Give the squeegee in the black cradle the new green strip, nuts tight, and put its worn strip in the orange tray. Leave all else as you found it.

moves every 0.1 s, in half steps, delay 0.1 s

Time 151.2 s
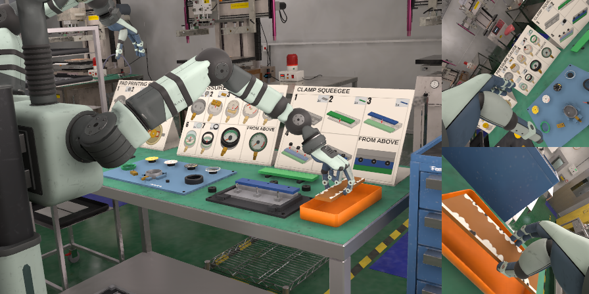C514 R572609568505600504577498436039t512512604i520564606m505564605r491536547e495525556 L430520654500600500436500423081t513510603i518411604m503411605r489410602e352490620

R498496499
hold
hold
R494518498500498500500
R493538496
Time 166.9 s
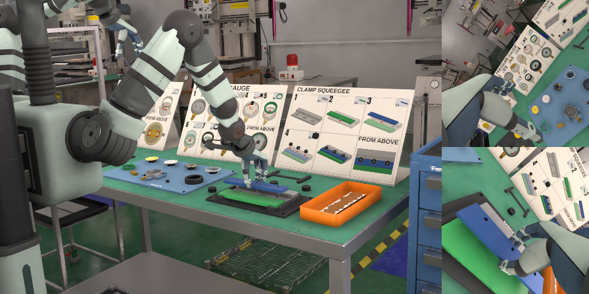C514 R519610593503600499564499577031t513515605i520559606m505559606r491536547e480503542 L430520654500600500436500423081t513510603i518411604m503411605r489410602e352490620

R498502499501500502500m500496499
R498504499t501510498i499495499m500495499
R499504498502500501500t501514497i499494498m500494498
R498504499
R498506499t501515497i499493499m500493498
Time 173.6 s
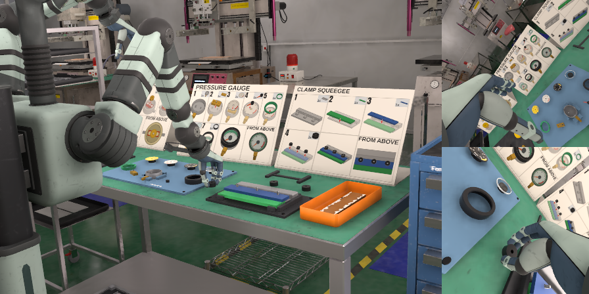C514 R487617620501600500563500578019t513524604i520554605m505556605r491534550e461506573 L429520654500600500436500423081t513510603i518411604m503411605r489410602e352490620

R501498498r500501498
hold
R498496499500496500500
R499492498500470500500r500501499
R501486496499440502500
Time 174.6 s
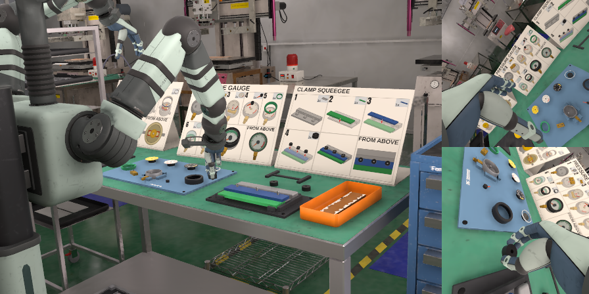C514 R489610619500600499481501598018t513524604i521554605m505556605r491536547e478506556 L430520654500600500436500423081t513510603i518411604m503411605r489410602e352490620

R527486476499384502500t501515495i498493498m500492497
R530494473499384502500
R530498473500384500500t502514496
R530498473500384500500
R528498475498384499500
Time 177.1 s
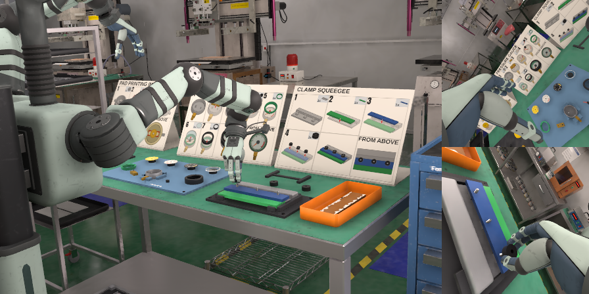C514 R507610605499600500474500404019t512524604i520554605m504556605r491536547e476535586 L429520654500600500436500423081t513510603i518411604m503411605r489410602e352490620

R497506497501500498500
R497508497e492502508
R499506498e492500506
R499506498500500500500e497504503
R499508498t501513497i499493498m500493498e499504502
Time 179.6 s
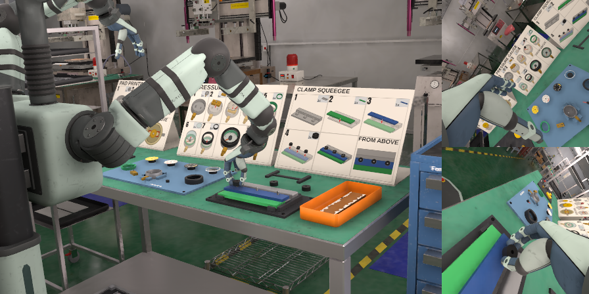C514 R506613605500600500431500573018t512523604i520553605m505555605r491536547e494519548 L429520654500600500436500423081t513510603i518411604m503411605r489410602e352490620

R496502499500618500500
R496502499498620499500
R496502499499616498500
R498502499501608498500t503511497
R498502499501598498500t503509498e456476562
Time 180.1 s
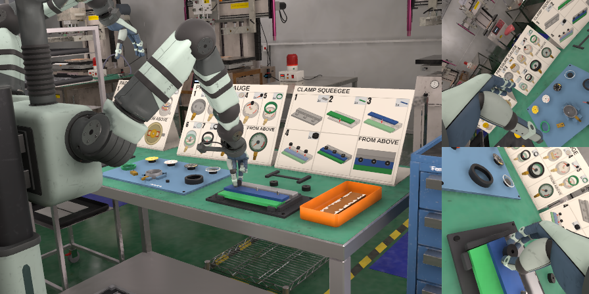C514 R506613605500600499531501595018t512524604i521554605m505556605r491536547e487509541 L429520654500600500436500423081t513510603i518411604m503411605r489410602e352490620

R498502499498596499500i499496499m500494499
R498502499498596499500t503508498m500495499
R500502500501598498500
R500502500501604498500t502507498
R501502498499614498500i499496499m500496499
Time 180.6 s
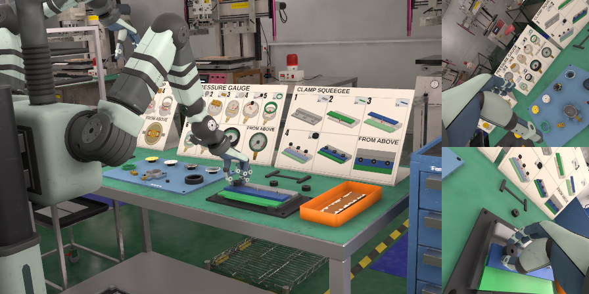C514 R506613605500600500594500535019t513524604i521554605m505556605r491536547e471504562 L429520655500600500436500423081t513510603i518411604m503411605r489410602e352490620

R501502498499618498500
R501502498501620498500t502510498i499495499m500495499
R501502496501618498500t502511497m500495498
R501502496498618499500i499495498
R501502496500618500500t501510497
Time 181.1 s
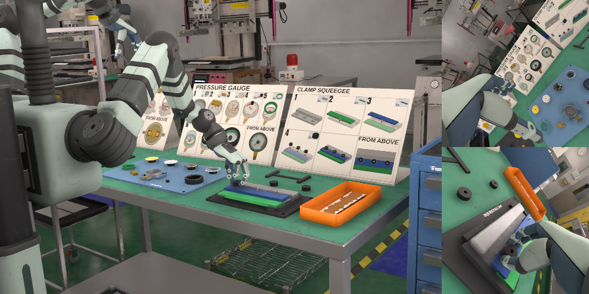C514 R507613605501600500575499434018t513523604i520554605m505555605r491536547e463514580 L429520655500600500436500423081t513510603i518411604m503411605r489410602e352490620

R501502496500618500500m501497499
R500502494500618500500t501512497m500495499
R500502494500620500500t502517495i498494498m500493498
R499502496501618498500t502518494i498493498e527572514
R497502495501616498500e541546493
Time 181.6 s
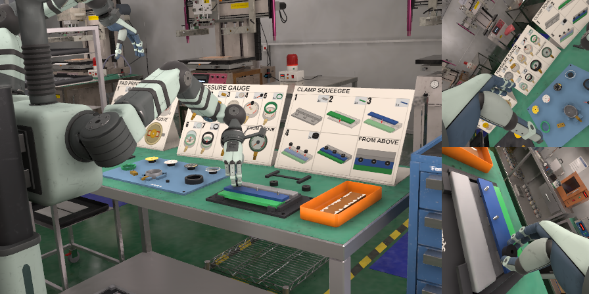C514 R507613605501600499475500403018t513523604i520553604m505555605r491536547e469534590 L429520655500600500436500423081t513510603i518411604m503411605r489410602e352490620

R497502495500618500500t502516495i499493498e566522464
R497502495499610502500e581504442
R497500495499568502500
R497500495500526500500
Rt503515496i499494499
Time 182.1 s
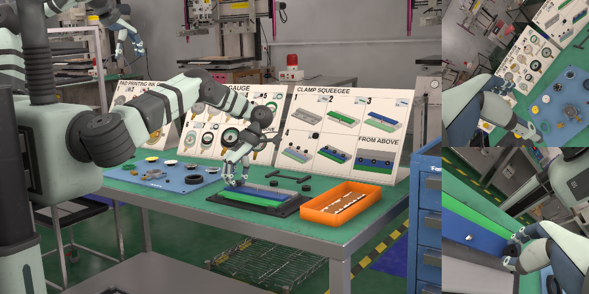C514 R507613604500600499411500454018t512523604i520553605m505555605r491536547e483539581 L430520654500600500436500423081t513510603i518411604m503411605r489410602e352490620

hold
Rt502511497i499496499m500495498
R499498498t500504499i500499499m500499499
R499498498500498500500t499500500i500501500m500501500
Ri500501500
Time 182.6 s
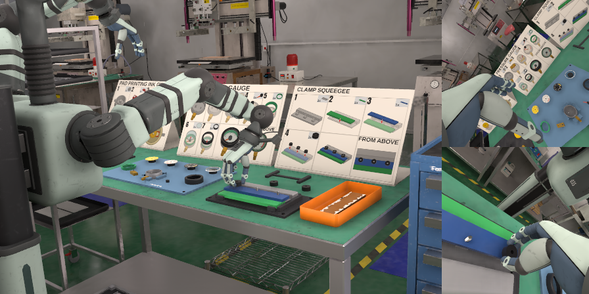C514 R507613604500600499411500455020t512522604i520554605m505556605r491536547e484539581 L429520654500600500436500423081t513510603i518411604m503411605r489410602e352490620

R499498498500496500500t500499500i500501500m500501500
R499498498500484500500i500501500m500501500
R498498499500466500500t500497500i500503500m500503500
R498498499501432498500t501495500i500506500m500507500r500499502
R499498502500400500500i500506500m500505500r500499504
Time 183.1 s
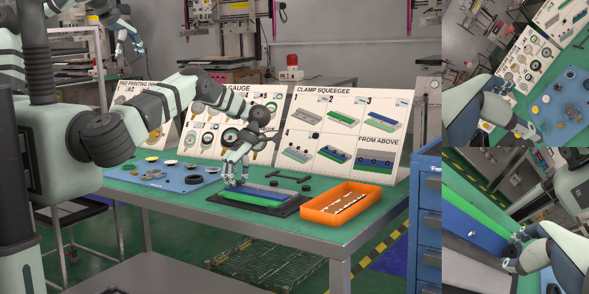C514 R507613604500600499421500438025t512520604i520556605m505559605r491536547e481538583 L430520654500600500436500423081t513510603i518411604m503411605r489410602e352490620

R498498501500386500500i500505500r500499504
R496498501500384500500m501500500r500499505
R498498499500384500500r500499504
R498498499500382500500r500499504
R498498499500384500500
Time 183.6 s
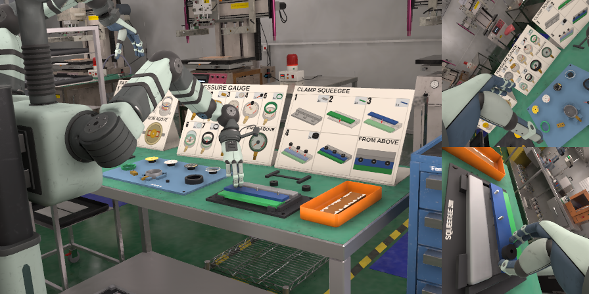C514 R507613605500600499516499401034t512516604i520563605m505563605r491534554e463527589 L429520655500600500436500423081t513510603i518411604m503411605r489410602e352490620

R498498499500386500500e478444469
R496500499500386500500e504446455
R498498499500384500500
R498498499502384501500
R499498498502384501500
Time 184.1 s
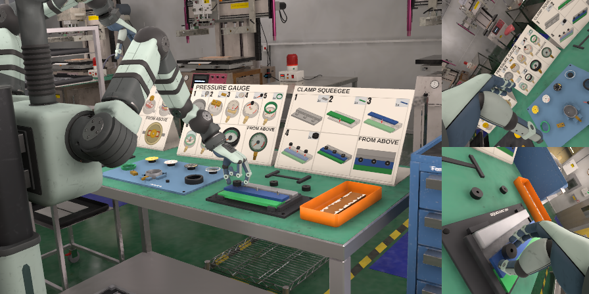C514 R506613605500600499595499469034t512516604i520563605m506563605r491534556e457511581 L429520654500600500436500423081t513510603i518411604m503411605r489410602e352490620

R497500497502390501500
R499500498502398501500
R501500498502400501500
R501498496500404500500
R499498496501406498500
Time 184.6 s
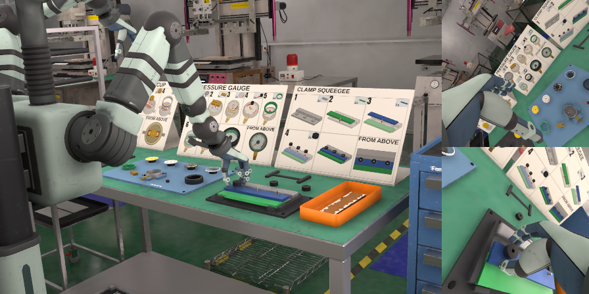C514 R506613605500600499579501561034t512516604i520563605m506563605r491534556e467503563 L429520655500600500436500423081t513510603i518411604m503411605r489410602e352490620

R499498496500404500500
R501500498500402500500
R502500499500396500500
R501500498500386500500
R501498496500384500500
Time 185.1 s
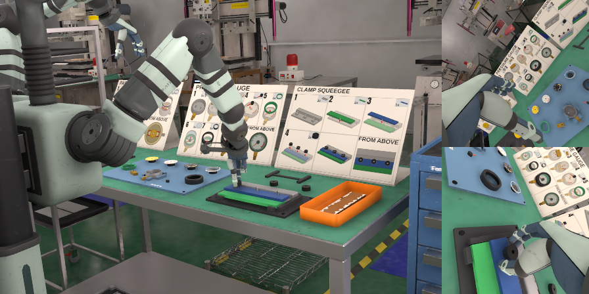C514 R506613604501600499499501600034t512516604i520563605m506563605r491534556e486508544 L430520654500600500436500423081t513510603i518411604m503411605r489410602e352490620

R501498496500382500500
R501498498499384502500
R499500498499382502500
R499500498500382500500
R499500498500384500500
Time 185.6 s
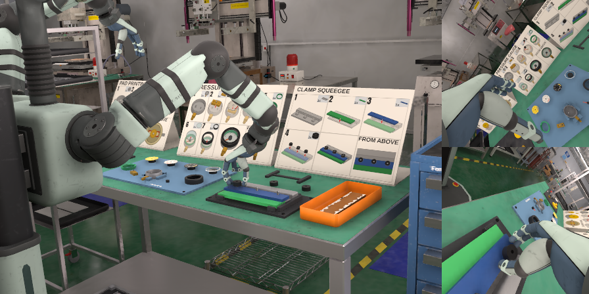C514 R506613604500600500410500544034t512516604i520563605m506563605r491534556e494521553 L430520654500600500436500423081t513510603i518411604m503411605r489410602e352490620

R498498499498386499500
R500498500498384499500
R500498500498384499500
R498500499498386499500
R496500501498392499500e445516572
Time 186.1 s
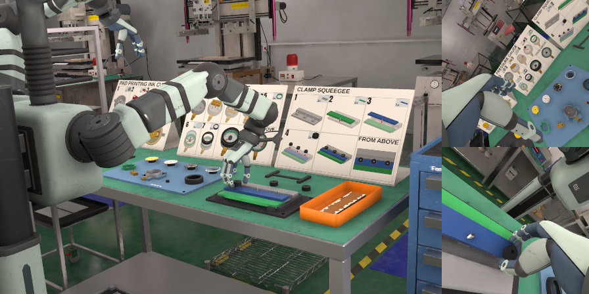C514 R507613605500600500420500441034t512516604i520563605m506563605r491534556e492535570 L430520654500600500436500423081t513510603i518411604m503411605r489410602e352490620

R496498501498402499500
R498496499500420500500
R499498498500458500500
hold
R499500496
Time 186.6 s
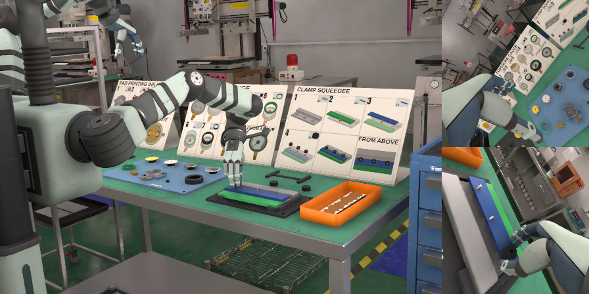C514 R507613605500600500474500403034t512516604i520563605m506563605r491534556e477539586 L429520655500600500436500423081t513510603i518411604m503411605r489410602e352490620

hold
Rt500503500i500498500m500497500
Rt500505500i500496500m500495500
R497498497500502500500t500505500i500496500m500495500e498498501
Rt500504500i500496500m500495500e496494501
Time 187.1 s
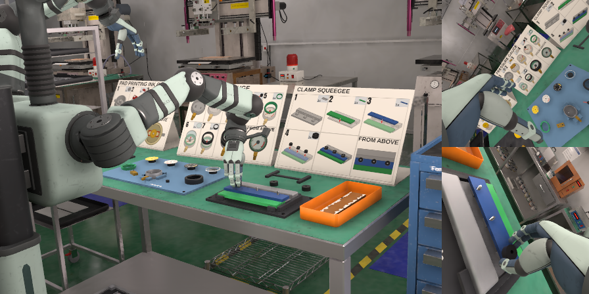C514 R507613605500600500473500404027t513519604i520560605m506559605r491534556e477539586 L429520654500600500436500423081t513510603i518411604m503411605r489410602e352490620

Rt500504500i500496500
R497500497500502500500t500501500i499500500m500499500
R499500498500506500500t501508498i499498499m499496498r500500499e501492496
R499500496500518500500t501515496i499495499m499493497r500500497
R497500495500542500500t501517494i500493498m499491496
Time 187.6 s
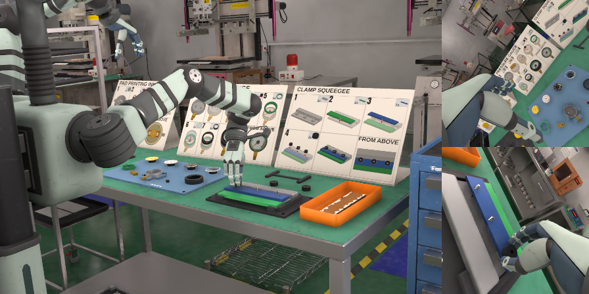C514 R507613605500600500469500405020t513523604i519556605m505556605r491534555e476537586 L429520654500600500436500423081t513510603i518411604m503411605r489410602e352490620

R497500495500578500500t501517495i500493499m500490497r500500498
R495498495502606499500t501517495r500500498
R495498495502618499500r500500498
R495498496500618500500r500500498
R495498496500618500500t502516496i499496499m500492497r500500498
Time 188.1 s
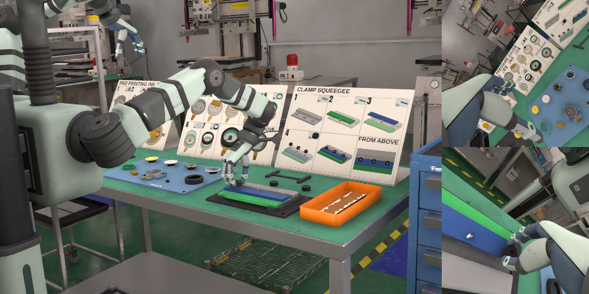C514 R507613605501600500409500458018t512523604i520553605m505555605r491534551e490533571 L430520654500600500436500423081t513510603i518411604m503411605r489410602e352490620

R494500498500618500500t502514496i499497499r500501498
R494500498500618500500t502513496i499498499m499493497r500501498
R496500499500620500500t502512497r500501498
R496500499500620500500t502513496
R496498499500618500500t503516495i500496499m500492497r500501499e488454432
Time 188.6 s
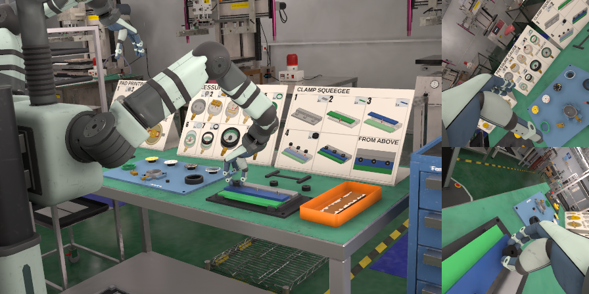C514 R506613604500600499421501562019t512523604i519554605m505555605r491535548e494521551 L429520654500600500436500423081t513510603i518411604m503411605r489410602e352490620

R496498501501618498500t503517495i500495499m500491497r500501499
R496500501501620498500
R496500499500618500500t502518494i499493498m500489496e462458504
R498500499500614500500
R498500499501606498500t502516495i499494498
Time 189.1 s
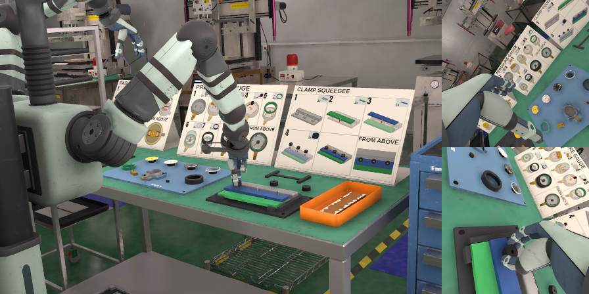C514 R506613605500600499517501598018t512525604i520554605m505556605r491536547e488509541 L430520654500600500436500423081t513510603i518411604m503411605r489410602e352490620

R498498499501598498500
R498500499500596500500e442488579
R501500498500594500500t502514496m499489496
R501500498501600498500e434508594
R501500498499608498500
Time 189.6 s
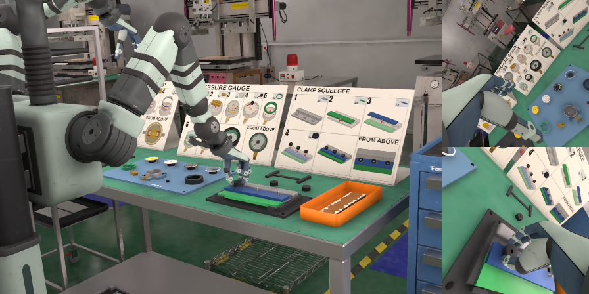C514 R506613605500600500588501548018t514524604i520554605m505556605r491536547e473504559 L429520654500600500436500423081t513510603i518411604m503411605r489410602e352490620

R501498498499614498500
R501498498501620498500
R501500496501620498500
R501498496501618498500
R501498496500618500500t500515496m501491497
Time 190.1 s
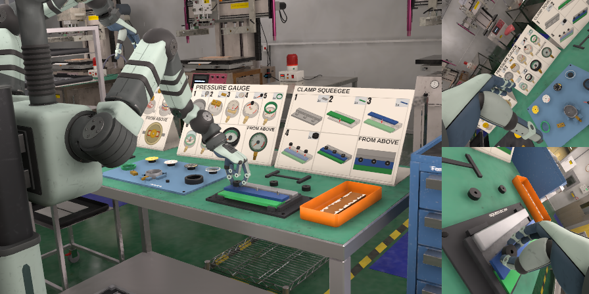C514 R507613605501600499584499445018t514524604i520554605m505555605r491536547e462512579 L429520655500600500436500423081t513510603i518411604m503411605r489410602e352490620

R500500494500616500500
R500498494500616500500t499514496i499495499m500492497
R500498494500614500500t500513496i499496499m499493497
R497500495500614500500t500512497i499497499m499494498
R497500495502616501500t501511497i499498499e533562507
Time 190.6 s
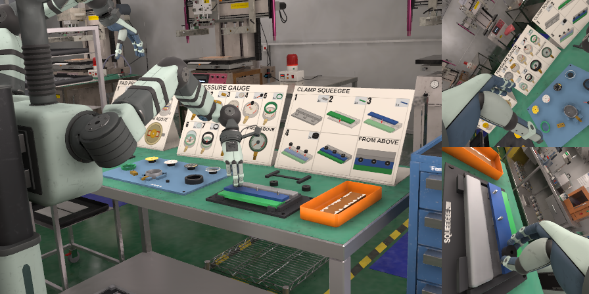C514 R507613605501600499490499401018t512523604i520553605m505555605r491536547e467531589 L429520655500600500436500423081t513510603i518411604m503411605r489410602e352490620

R495500495502616501500t501510497e550532483
R496500493500616500500t500509498m500494498e573514456
R497500495500596500500t501512497i499496499m500493497e574502444
R497498497499554502500t501517495i499495499m500492497
Rt502517495m500491497
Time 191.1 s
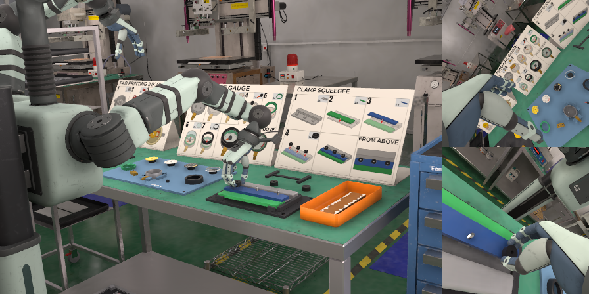C514 R507613604500600499412500453019t512523604i519554604m505555605r491536547e482539583 L429520654500600500436500423081t513510603i518411604m503411605r489410602e352490620

Rt502516496
Rt502513496i500496499m500492497
Rt502511497i500497499m500493497
Rt501510498m500494498
Rt500504499i500499499m500498499
R499500498501500498500t499500500i499500500m499500500e504496495
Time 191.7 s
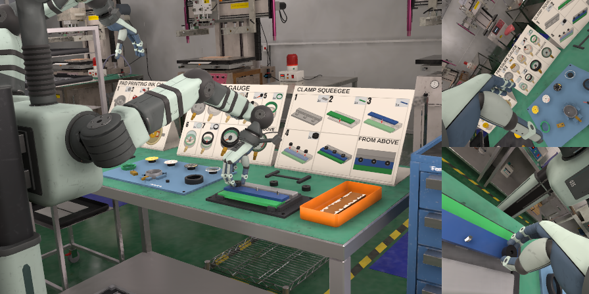C514 R507613604500600499411499454019t512522605i520554605m506555606r491536547e484539582 L429520654500600500436500423081t513510603i518411604m503411605r489410602e352490620

Rt500500499i500501500m500501500e506496493
R499498498500498500500t500499500i500501500m500501500
R498498499500486500500i500501500m500501500
R500500500500472500500t500498500i500503500m500502500
R500498500500440500500t500495500i500506501m500506500r500499502
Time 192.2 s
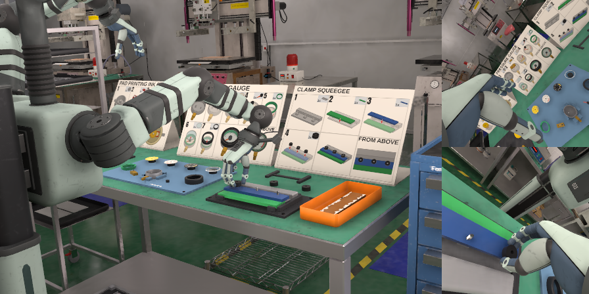C514 R507613604500600499414500448023t512521604i519556605m505557606r491536547e483538581 L429520654500600500436500423081t513510603i518411604m503411605r489410602e352490620

R498498501500406500500i500506500m500506499r500499504
R496498501500388500500i500504500r500499504
R496498501500384500500t501499500m500501500r500499505
R498498499500382500500r500499504
R498498499500384500500i500501500r500499504
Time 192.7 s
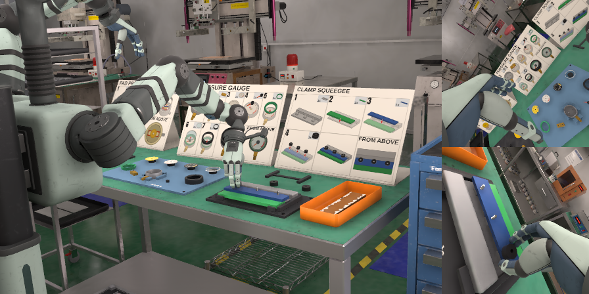C514 R507613605501600499489499401034t512516604i519562605m505563605r491534553e467530589 L429520655500600500436500423081t513510603i518411604m503411605r489410602e352490620

R498498499502384501500e447444487
R498498499502384501500e479444471
R498498499500384500500e492444460
R498498499501382498500
R498500499500384500500
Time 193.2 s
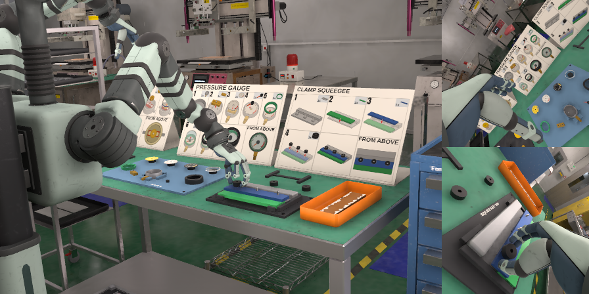C514 R506613605500600499583499444034t513516604i519563605m505563605r491534556e457515584 L429520654500600500436500423081t513510603i518411604m503411605r489410602e352490620

R496498499500384500500
R497498497502390501500
R499498498502394501500
R501500498502400501500
R501500496502404501500
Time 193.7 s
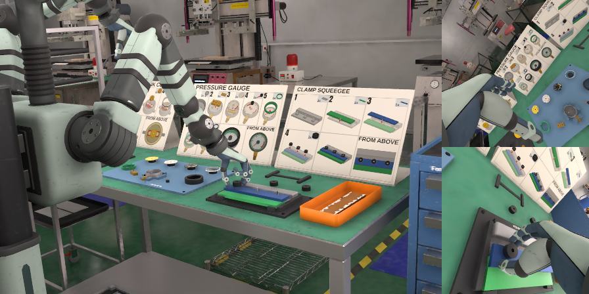C514 R506613605500600499590500543034t513516604i519563605m505563605r491534556e460504570 L429520654500600500436500423081t513510603i518411604m503411605r489410602e352490620

R499498496500406500500
R501498496500404500500
R501498496500402500500
R501500496500396500500
R501500498500388500500
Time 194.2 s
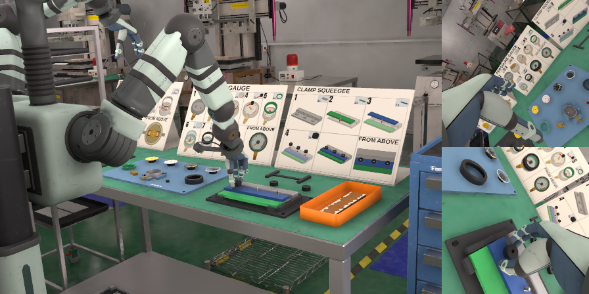C514 R505613604500600499523501597034t513516604i519563605m505563605r491534556e481505548 L429520654500600500436500423081t513510603i518411604m503411605r489410602e352490620

R501500498500384500500
R501498498500382500500
R501498496500384500500
R501500498499382502500
R499500498499382502500
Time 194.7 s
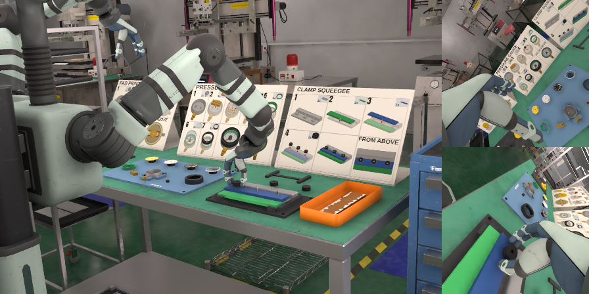C514 R506613604501600500425501566034t513516604i519563605m505563605r491534556e492517550 L430520654500600500436500423081t513510603i518411604m503411605r489410602e352490620

R499500498500386500500
R501498498498386499500
R500498500498384499500
R498498499498384499500
R498500499498384499500
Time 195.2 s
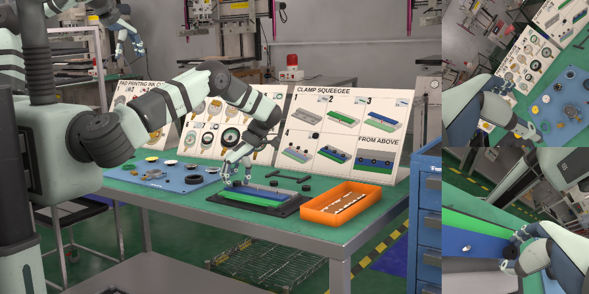C514 R507613605500600500407500464034t513516604i519563605m505563605r491534556e494533566 L430520654500600500436500423081t513510603i518411604m503411605r489410602e352490620

R498500501498390499500
R496498501500402500500e437508570
R498498499500416500500
R496496499500448500500e450508544
R497498497498482499500
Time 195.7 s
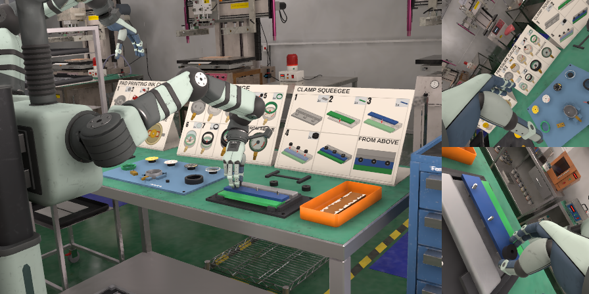C514 R507613605500600500471500404034t513516604i519563605m505563605r491534556e480538584 L429520654500600500436500423081t513510603i518411604m503411605r489410602e352490620

hold
hold
hold
hold
R497500497t500503500i500498500m500496500
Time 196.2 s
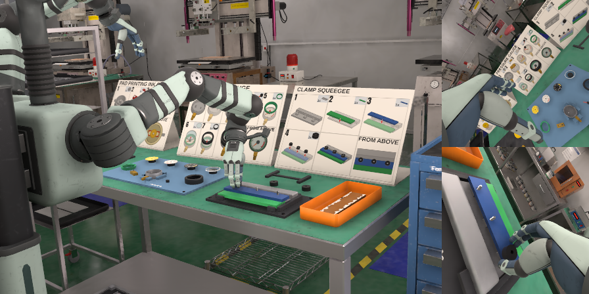C514 R507613605500600499473500404034t513516604i519563605m505563605r491534556e477538587 L429520654500600500436500423081t513510603i518411604m503411605r489410602e352490620

R497500497t500505500i500496500m500495500
Rm500494500e496496501
R497498497502502501500t500504500i500496500m500495500
R497498497t500504500i500497500
R499500498500504500500i500496500e501494498
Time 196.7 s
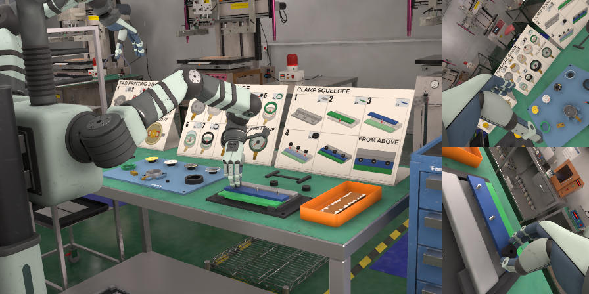C514 R507613605500600500472500404023t513521604i519558605m505557606r491534556e476538587 L429520654500600500436500423081t513510603i518411604m503411605r489410602e352490620

R499500496500514500500t500502499i500501500m500497499e511490489
R499500496500532500500t500506498i500499500m500495498r500500498
R499500496500568500500t501512497i500497499m499493497
R499500496500600500500t502513497i500496499r500500497
R497498495500614500500t502513497i500496499m500493498
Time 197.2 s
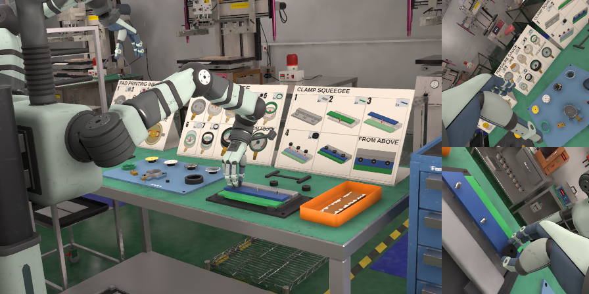C514 R507613605500600500439500420020t512523604i520556605m505555605r491534554e483535581 L429520655500600500436500423081t513510603i518411604m503411605r489410602e352490620

R495498495501616498500t502514496m500492497r500500498
R495498495501616498500t503516496i499496499m500491497r500500498
R495498496500618500500t503516495i499496499r500500498
R495500496502618501500t503518494i499494498m500489496r500500498
R495500496500618500500r500501498
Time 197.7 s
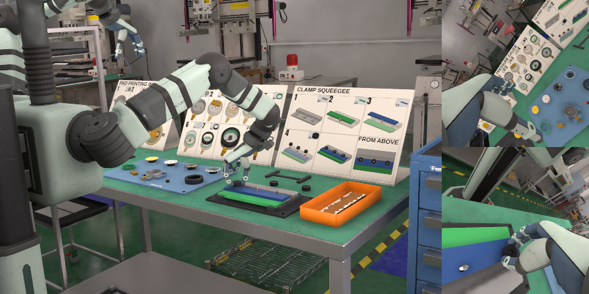C514 R506613605500600499401500516019t512523604i519555604m505555605r491534550e495528560 L430520654500600500436500423081t513510603i518411604m503411605r489410602e352490620

R494498498500618500500e496450426
R494498498500618500500
R494500498501618498500t504518495i499495499r500501498
R494500500501618498500
R496498501500618500500
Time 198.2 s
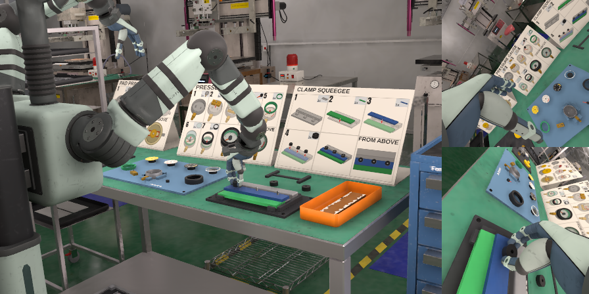C514 R506613605500600500468500595018t512523604i519554604m506555605r491535548e493515542 L430520654500600500436500423081t513510603i518411604m503411605r489410602e352490620

R496500501498616499500
R496500499499608498500t504516495m499490496r500501500e455468541
R496500499501600498500t504515496i499496499m499491497
R496500499501594498500t503514496e441480583
R498500499501594498500
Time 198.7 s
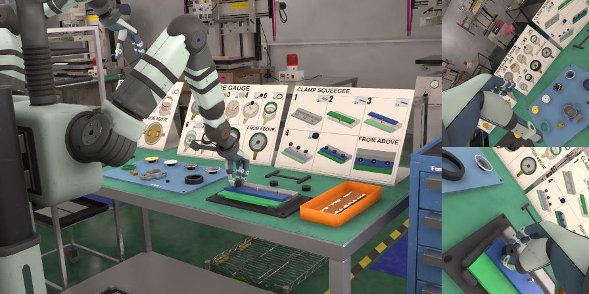C514 R506613605500600500563500578018t513524604i519555605m505555606r491536547e482506547 L430520654500600500436500423081t513510603i518411604m503411605r489410602e352490620

R498500501501596498500t502513496
R499500502498604499500
R500500500498612499500
R500500500501618498500
R502500501501618498500
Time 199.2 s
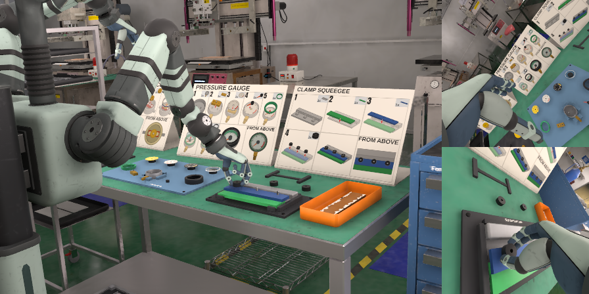C514 R506613605500600499600500493018t514524604i519556605m505555606r491536547e465507571 L429520654500600500436500423081t513510603i518411604m503411605r489410602e352490620

R502500499499618498500t500514495i500494498
R502500499499618498500
R501500496501618498500
R501498496501618498500t501516495m500491496
R502498494500618500500t501517495m500490496
